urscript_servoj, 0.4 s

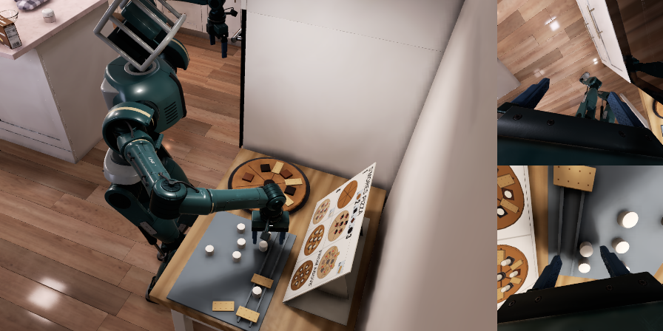R joints 101 60 -116 88 -83 73 -68, 486 -375 63, -1 1 -100, -100 -8 1, 73. L joints 47 131 -36 127 122 -87 40, 221 443 265, 1 0 -100, 52 -85 0, 110. Torso joints 407. Base. Camera 459 -1181 1176, -4 71 -70, 100 8 3
servoj([1.7604, 1.0406, -2.0330, 1.5444, -1.4542, 1.2792, -1.1904]) # right
rq_move(87) # right
servoj([0.8121, 2.2867, -0.6327, 2.2204, 2.1248, -1.5124, 0.6992]) # left
rq_move(0) # left
set_torso([0.407])
set_base([0.000, 0.000, 0.0000])

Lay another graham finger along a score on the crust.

servoj([1.7378, 1.1566, -2.0121, 1.3485, -1.4356, 1.3114, -1.1675]) # right
set_base([0.000, 0.000, -0.0001])
